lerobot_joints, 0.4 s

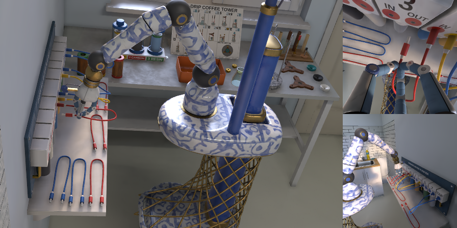R joints -24 27 -11 104 2 37 119, 551 121 178, 22 -1 -97, -25 -97 -5, 1, tips 0 -12 145, 6 4 143, -4 5 142. Torso joints 563. Base. Camera 508 1518 1253, -17 -79 -59, -98 11 14
{"j1.pos": -24.4, "j2.pos": 27.1, "j3.pos": -10.9, "j4.pos": 104.3, "j5.pos": 1.7, "j6.pos": 36.7, "j7.pos": 118.7, "grip.pos": 1, "thumb_x.pos": 0.0, "thumb_y.pos": -11.8, "thumb_z.pos": 145.0, "index_x.pos": 5.9, "index_y.pos": 4.3, "index_z.pos": 143.5, "middle_x.pos": -4.2, "middle_y.pos": 4.7, "middle_z.pos": 142.2, "t1.pos": 563.3, "forward.pos": 0.0, "left.pos": 0.0, "turn_left.pos": 0.0}

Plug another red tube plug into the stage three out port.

{"j1.pos": -24.6, "j2.pos": 27.4, "j3.pos": -11.1, "j4.pos": 104.0, "j5.pos": 1.8, "j6.pos": 36.4, "j7.pos": 119.3, "grip.pos": 2, "thumb_x.pos": 0.0, "thumb_y.pos": 4.2, "thumb_z.pos": 135.9, "index_x.pos": -11.2, "index_y.pos": -6.4, "index_z.pos": 131.0, "middle_x.pos": 9.2, "middle_y.pos": -5.2, "middle_z.pos": 131.2, "t1.pos": 563.3, "forward.pos": -0.1, "left.pos": 0.0, "turn_left.pos": 0.0}
